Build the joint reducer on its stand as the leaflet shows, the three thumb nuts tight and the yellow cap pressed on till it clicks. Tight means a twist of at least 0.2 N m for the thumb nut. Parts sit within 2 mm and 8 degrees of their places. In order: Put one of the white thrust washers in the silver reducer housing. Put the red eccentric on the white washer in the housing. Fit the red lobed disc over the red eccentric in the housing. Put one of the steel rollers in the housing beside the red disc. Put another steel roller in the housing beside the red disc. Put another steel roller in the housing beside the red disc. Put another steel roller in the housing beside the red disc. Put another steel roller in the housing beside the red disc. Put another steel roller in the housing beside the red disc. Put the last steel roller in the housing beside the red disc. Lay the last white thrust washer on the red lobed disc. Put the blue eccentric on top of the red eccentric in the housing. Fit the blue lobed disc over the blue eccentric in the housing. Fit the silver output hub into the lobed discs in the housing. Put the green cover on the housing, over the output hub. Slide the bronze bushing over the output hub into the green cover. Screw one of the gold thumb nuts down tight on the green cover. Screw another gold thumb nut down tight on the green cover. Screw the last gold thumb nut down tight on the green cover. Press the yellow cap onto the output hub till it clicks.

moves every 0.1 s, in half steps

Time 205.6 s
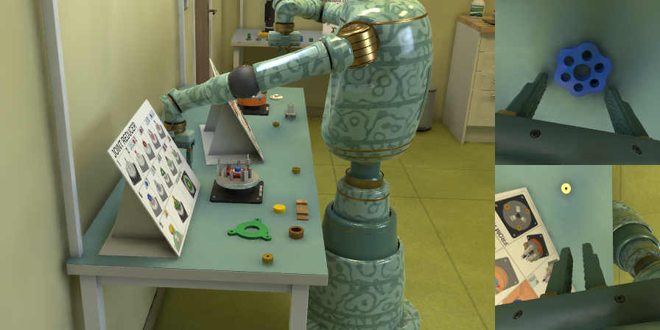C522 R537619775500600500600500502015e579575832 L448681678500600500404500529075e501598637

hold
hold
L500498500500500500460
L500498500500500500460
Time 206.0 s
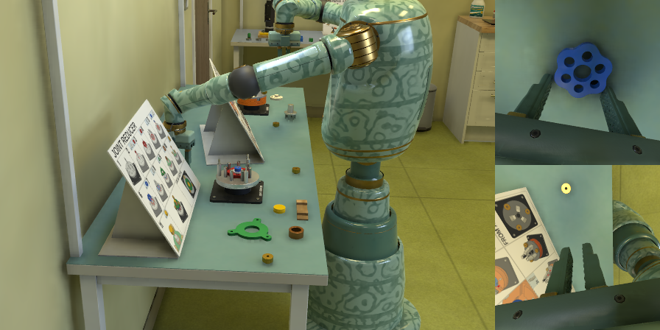C522 R537619775500600500600500502015e579575832 L448681678500600500404500529059e501598637

L500498500500500500460
L502500500500500500490
L502496500500500500490
L500474498500502500490
L500446498500504500500
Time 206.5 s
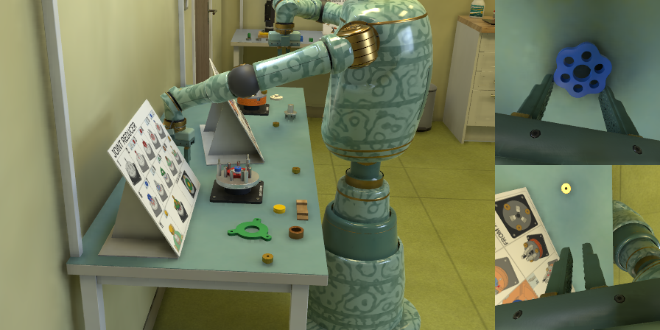C522 R537619775500600500600500502015e579575832 L448678678500600500405500530059e501597636

L504412503500516500500e491444467
L505384503500530500500e489430465
L509368506500544500500e491428467
L511362506500558500500
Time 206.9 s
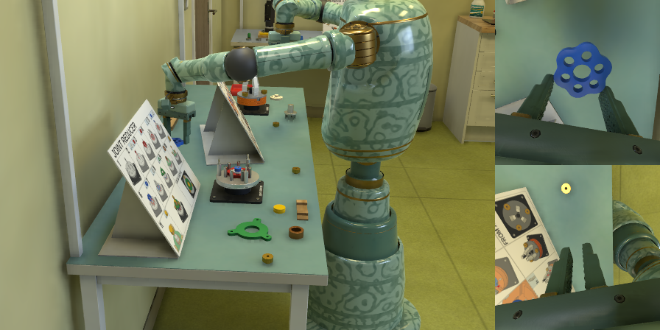C522 R537619775500600500600500502015e580575832 L449654679499600501415499553059e499584629

L518366500498574500500
L527374489498586498500
L542398466498596498500
L555426444500602498500
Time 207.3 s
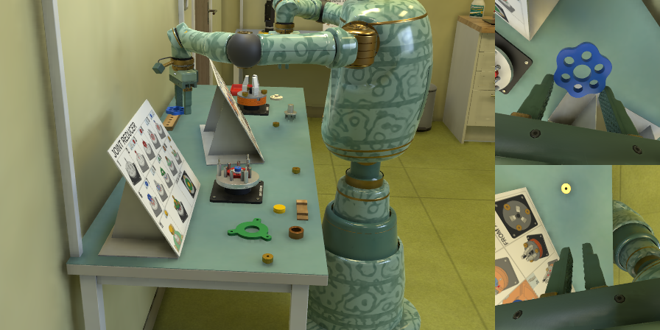C522 R537619775500600500600500502015e579575832 L456630675499600500463499593059e500573619

L568462420500604500500
L577490404498606500500
L582514401498606498500
L582528403498608498500
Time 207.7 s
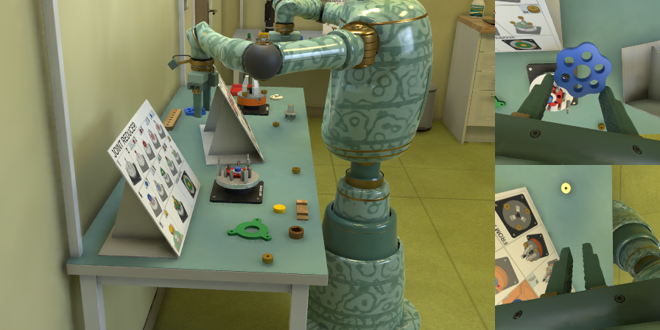C522 R537619774500600500600500502015e580575832 L472629655499600501540499592059e510575597

L579542408496606499500
L575552416496606499500
L569562423498606500500
L563568432498600498500
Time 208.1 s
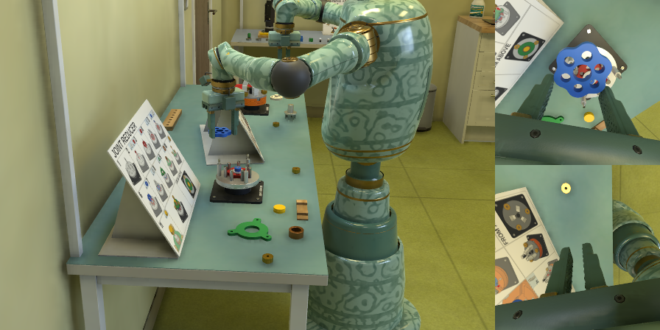C522 R537619774500600500600500502015e580575833 L487641638500600500593500538059e526581580

L555568444498586500500
L542560456500570500500
L526546473500546500500
L515532485500524500500
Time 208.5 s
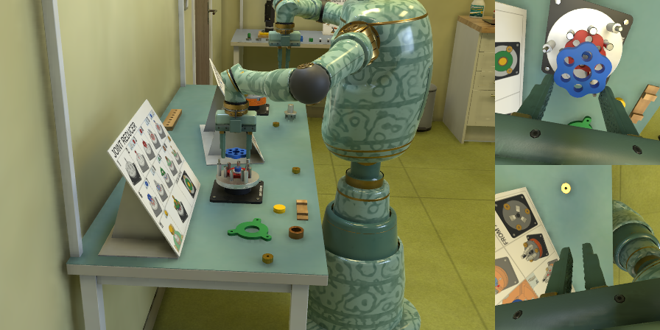C522 R538619774500600500600500502015e580575832 L495652630500600499600500494059e537583573

L508518493500510500500
hold
hold
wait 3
L500498502
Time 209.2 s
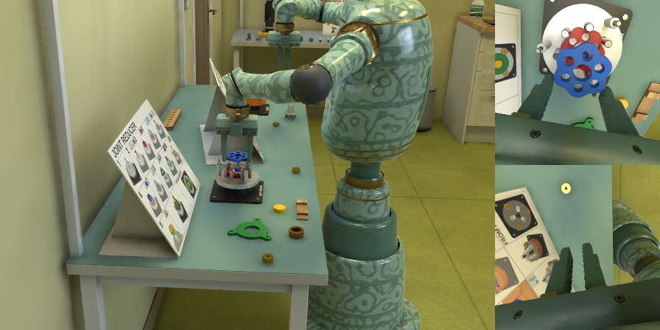C522 R537619774500600500600500502015e579575832 L496654630500600499600500492059e537583573

hold
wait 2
L502500502
L503500507500498500500
L502502509500496500500
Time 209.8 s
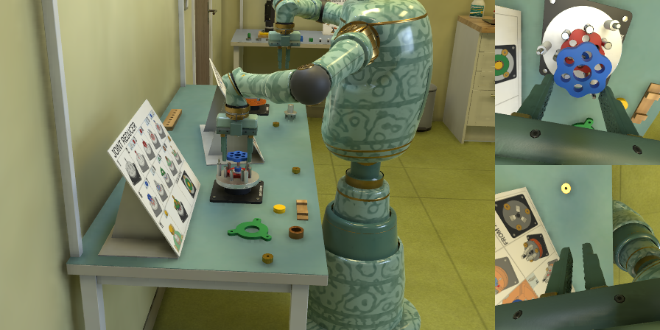C522 R537619774500600500600500502015e579575832 L496654630500600499600500492059e537584573

L501506504
L502510502
L502510500
L500510500
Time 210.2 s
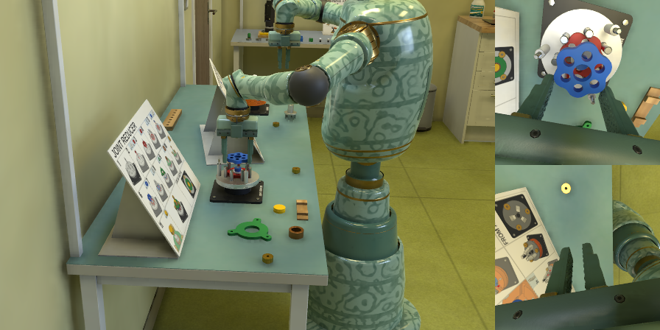C522 R537619774500600500600500502015e579575832 L496656631500600499600500494059e536584574

L500510500
L500510500
L500510500
L502510500
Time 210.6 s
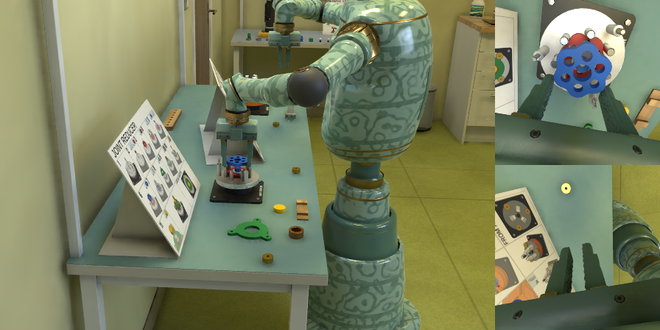C522 R537619774500600500600500502015e579575832 L496658631500600499600500494059e536585574

L502512500
L500510500
L500506500
L500506498
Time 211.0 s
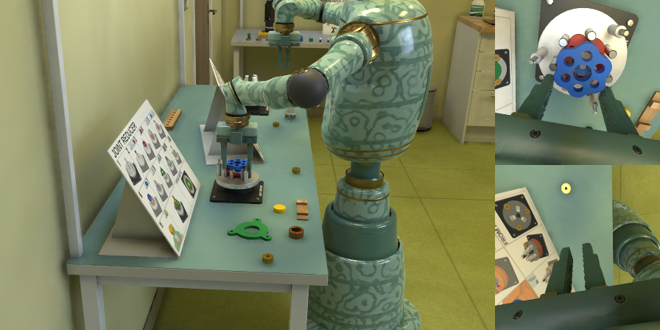C522 R537619774500600500600500502015e579575832 L496660631500600499600500494059e536586574

L502506498
L502506500
L500508500
L500510500
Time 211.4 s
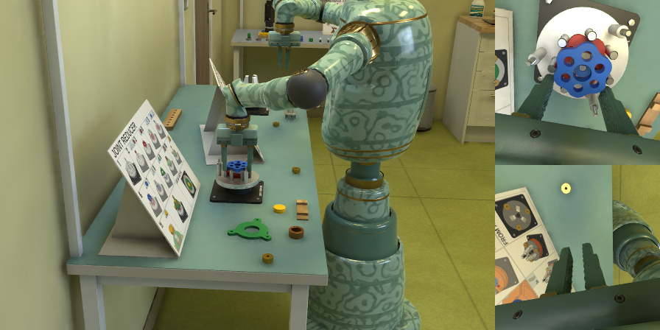C522 R537619774500600500600500502015e579575832 L496662631500600499600500494059e535587575

L500510500
L500508500
L500506500
L500504500
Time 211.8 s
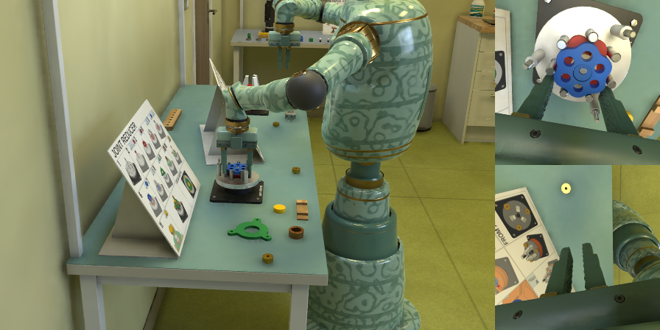C522 R537619774500600500600500502015e579575832 L496664631500600499600500493059e535587575

hold
hold
L502500500500500500510
L502500500500500500506
hold
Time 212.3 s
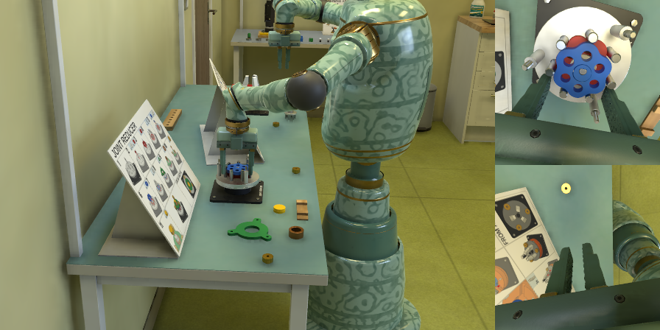C522 R537619774500600500600500502015e579575832 L496664631500600499600500493065e535588575

L500500500
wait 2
L500480498
L500458500500498500500
L497434505500490500500
